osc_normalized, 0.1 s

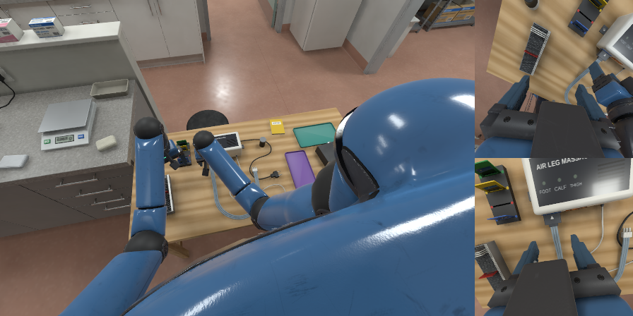R 545 -177 107, 20 -7 -98, -35 -94 0, 66. L 531 -22 220, 0 0 -100, 0 -100 0, 94. Camera 88 -37 891, 44 -28 -85, -54 -84 0

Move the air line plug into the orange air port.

[0.036, -0.022, -0.050, 0.000, 0.000, 0.000, -0.40, 0.000, 0.000, 0.000, 0.000, 0.000, 0.000, -1.00]
